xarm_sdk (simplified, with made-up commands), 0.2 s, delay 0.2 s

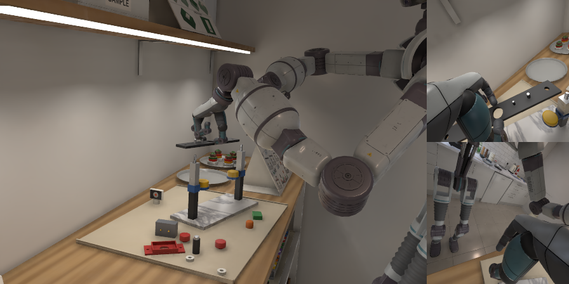R 476 -17 1032, 0 0 -100, -69 72 0, 17, tips 22 32 153, 23 84 154, 9 54 92. L 692 231 1069, -5 -11 -99, -95 31 1, 20, tips 25 -30 134, 26 -84 136, 9 -56 79. Base. Camera 303 1468 1327, 28 -94 -19, -95 -30 5
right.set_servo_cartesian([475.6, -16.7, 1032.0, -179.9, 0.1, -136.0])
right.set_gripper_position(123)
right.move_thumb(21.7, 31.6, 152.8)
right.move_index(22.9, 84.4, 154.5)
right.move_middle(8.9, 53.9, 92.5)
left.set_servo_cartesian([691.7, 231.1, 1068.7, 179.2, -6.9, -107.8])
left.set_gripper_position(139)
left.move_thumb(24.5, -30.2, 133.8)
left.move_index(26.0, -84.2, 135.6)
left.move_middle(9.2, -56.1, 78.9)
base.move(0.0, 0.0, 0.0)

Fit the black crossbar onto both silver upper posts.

right.set_servo_cartesian([475.8, -16.8, 1031.9, -179.8, 0.1, -136.0])
right.set_gripper_position(120)
right.move_thumb(21.9, 31.5, 152.8)
right.move_index(22.8, 84.9, 154.3)
right.move_middle(8.8, 53.7, 92.3)
left.set_servo_cartesian([664.1, 202.6, 1059.0, 178.5, -8.4, -109.3])
left.set_gripper_position(30)
left.move_thumb(25.3, -39.8, 129.9)
left.move_index(27.5, -73.5, 131.7)
left.move_middle(9.1, -56.2, 79.0)
base.move(-0.1, 0.0, 0.0)
